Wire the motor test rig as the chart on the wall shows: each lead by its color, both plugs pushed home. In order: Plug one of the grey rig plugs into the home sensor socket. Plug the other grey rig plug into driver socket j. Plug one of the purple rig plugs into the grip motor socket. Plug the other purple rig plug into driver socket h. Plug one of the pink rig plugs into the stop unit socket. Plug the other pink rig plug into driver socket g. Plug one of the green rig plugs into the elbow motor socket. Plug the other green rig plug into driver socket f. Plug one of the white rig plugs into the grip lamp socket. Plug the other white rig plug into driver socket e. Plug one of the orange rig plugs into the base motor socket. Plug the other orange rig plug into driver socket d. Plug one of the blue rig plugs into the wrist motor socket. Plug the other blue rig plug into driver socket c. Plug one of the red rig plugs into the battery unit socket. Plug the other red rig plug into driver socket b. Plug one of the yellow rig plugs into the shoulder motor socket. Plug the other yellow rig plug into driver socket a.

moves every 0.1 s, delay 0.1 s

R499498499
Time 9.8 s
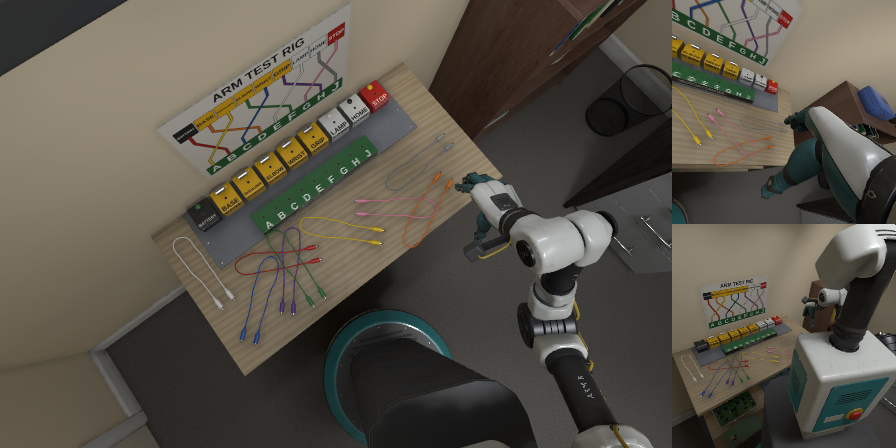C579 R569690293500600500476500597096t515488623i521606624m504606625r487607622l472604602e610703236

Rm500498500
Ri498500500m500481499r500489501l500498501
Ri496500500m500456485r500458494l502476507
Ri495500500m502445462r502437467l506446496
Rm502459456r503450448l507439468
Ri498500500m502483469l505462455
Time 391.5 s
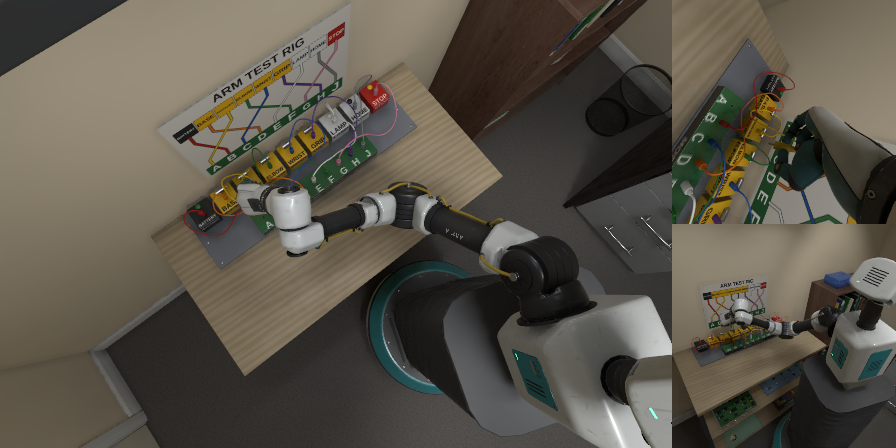C579 R452724315495571571405519475001t517535606i519557608m507545563r490543556l478542551e544722301

R484532493517500523500
R490542488515498521500
R495550484513497518500
R501548483509497511500
R504539486
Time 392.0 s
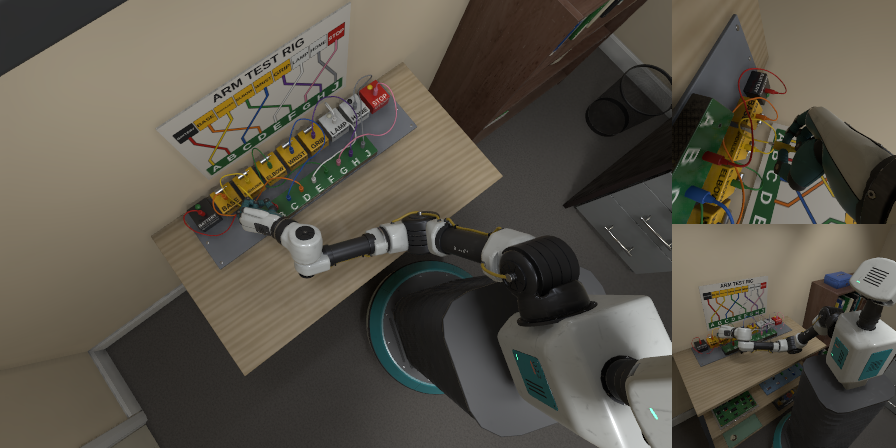C579 R446743310475548584403493475001t517535606i519557608m507545563r490543556l478542551e557737288

R504524491
R503513495t501507496i501493496
Rt501504498i501495498
hold
hold
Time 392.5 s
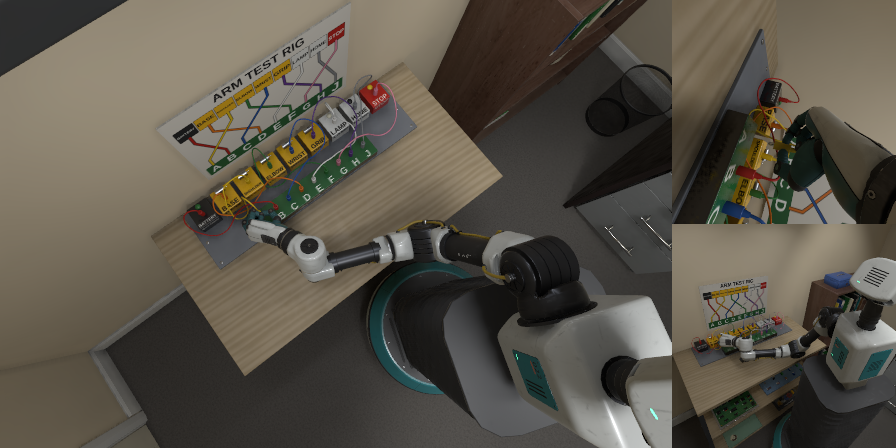C579 R447750308474547584404493474002t518534606i519557608m507545563r490543556l478542551e560738285

R502508501501500501500
R502516502502500501500
R502518501t501506497
R501511500t501505497
R501507499
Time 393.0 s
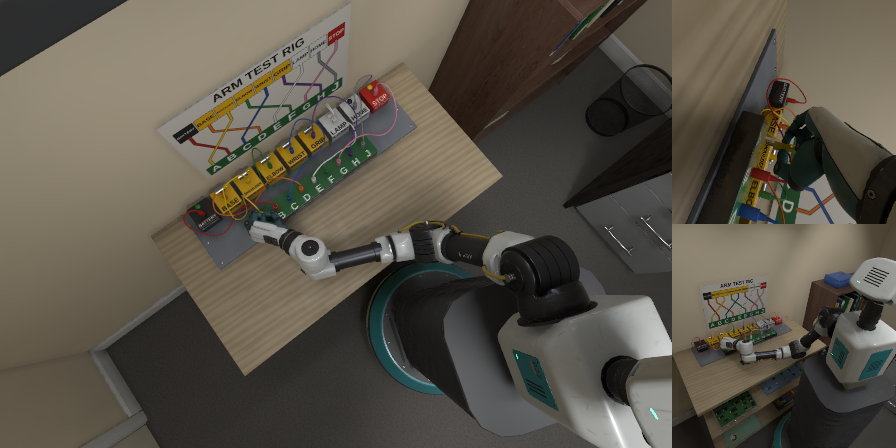C579 R447757309474545585404492474002t518534606i519557608m507545563r490543556l478542551e561739284

R501506500
R501504500t500505498
R501503500
Ri501494497
R501502500t501507497i501493496
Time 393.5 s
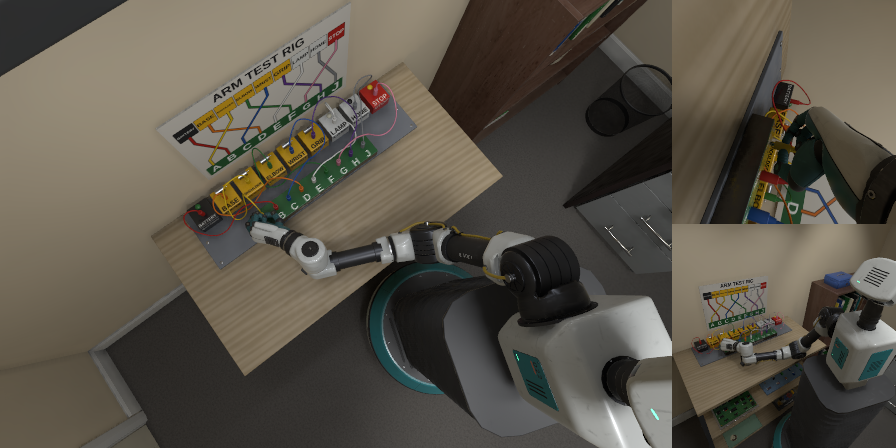C579 R447759309473545585404492474001t517535606i519557608m507545563r490543556l478542551e561739284

Rt501508497i501492496
R502501500501500500500t502509496i502491495
Rt502510496
Rt502511495i502490494
Ri501489494
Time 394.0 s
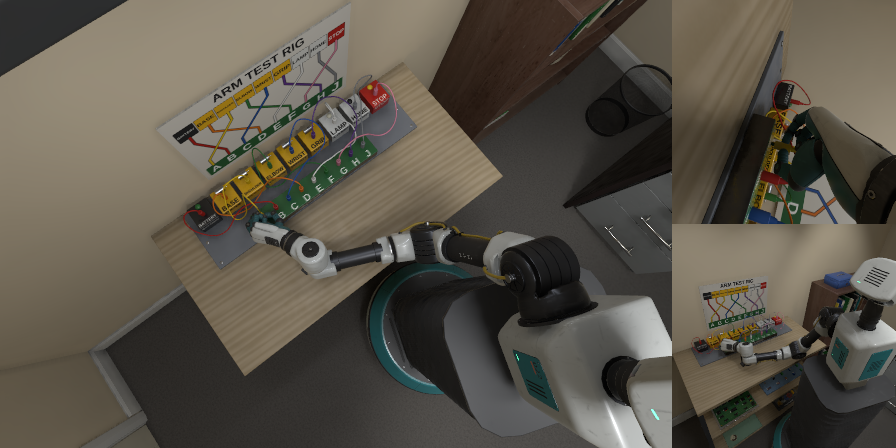C579 R447759309473545585404492474001t518535606i519557608m507545563r490543556l478542551e561739284

Rt502512494i502488493
R501500499500500501500t503518489i504483488l500499501
R502501498t503520488i504482487
R502504498500500502500i504481487
R502506498499500502500l501500500
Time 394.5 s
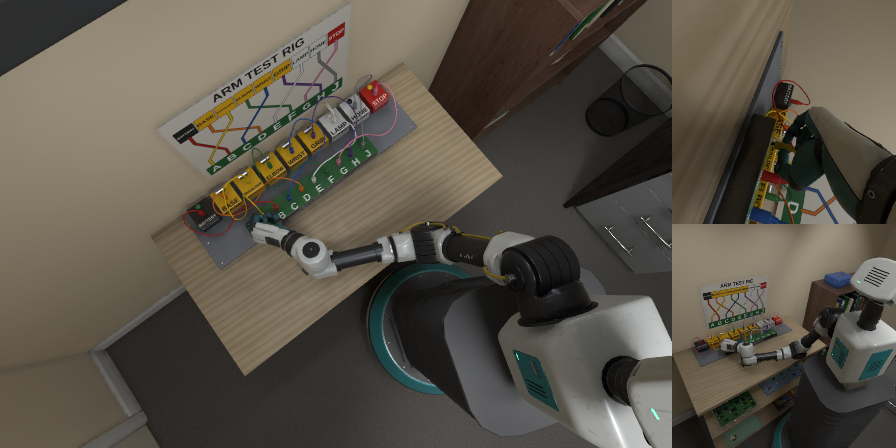C579 R447759309472544585404490474000t517536606i519557608m507545563r490543556l478541551e562739284

R502509499499500502500
R502510499499500501500
R503510500
hold
R502505499
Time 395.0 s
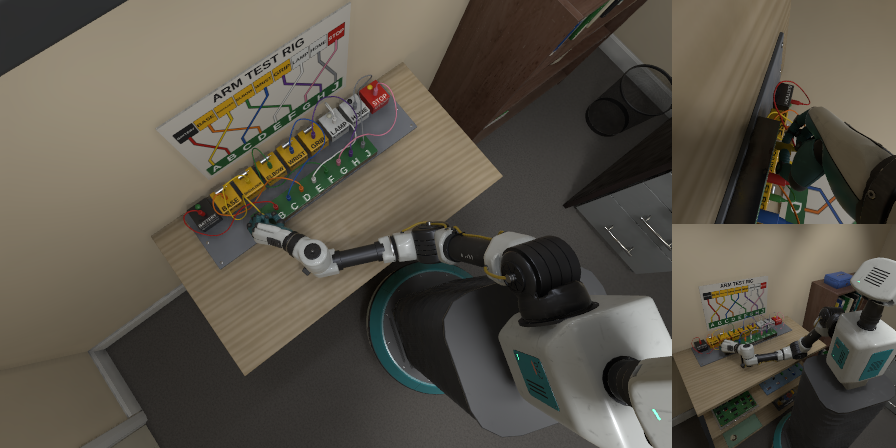C579 R447761308471544585404487474000t516536606i519558608m507545563r490543556l478541551e563740284

R502503499500500498500
R502502499
hold
R502501499
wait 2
R502500499t503511494i502488493
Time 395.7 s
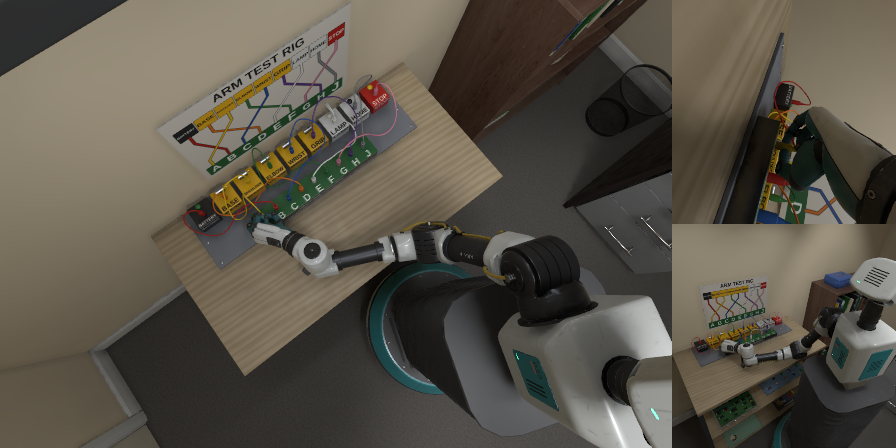C579 R447761308471544585404489474000t516536606i519557608m507545563r490543556l478541551e562740284

R502498498t500501500i500499500
R503496493t500498500i500502500
R505493487t500496500i500504500
R507487480t500492500i500508499m500499502r500499502l500499501
R508481474501500500500t500494500i499507499m500499506r500498504
R507470465t501497500i499504500m500499508r500499503l501498505
